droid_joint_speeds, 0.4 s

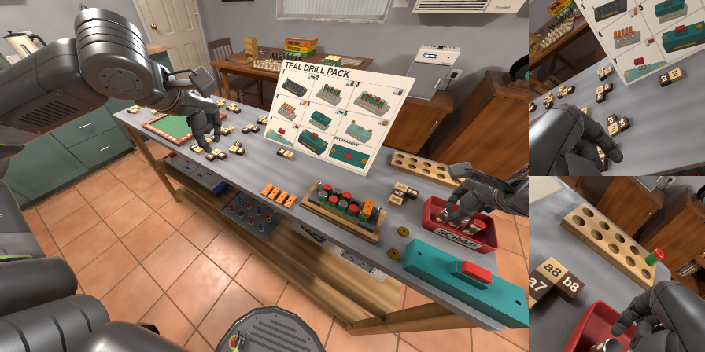R joints 123 68 -120 118 60 -67 75, 499 -332 17, 0 0 -100, 95 -30 0, 18, tips 15 23 124, 15 70 125, 6 43 73, -10 41 63, -22 40 57. L joints 125 69 -87 127 84 -87 58, 421 259 171, 0 0 -100, -100 1 0, 14, tips 15 -27 125, 15 -67 125, 6 -44 74, -10 -40 66, -21 -39 59. Torso joints 213. Base. Head 18 40. Camera 133 26 417, 64 24 -73, 31 -95 -4

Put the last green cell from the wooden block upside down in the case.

[0.03, 0.00, 0.03, -0.01, 0.05, -0.03, -0.03, 0.81, 0.000, 0.000, 0.000, 0.000, 0.000, 0.000, 0.000, 0.000, 0.000, 0.000, 0.000, 0.007, 0.002, 0.000, 0.004, 0.00, 0.00, 0.00, 0.00, 0.00, 0.00, 0.00, 0.85, 0.000, 0.000, 0.000, 0.000, 0.000, 0.000, 0.000, 0.000, 0.000, 0.000, 0.000, 0.000, 0.000, 0.000, 0.000, 0.000, 0.000, 0.000, 0.000, 0.00, 0.00]
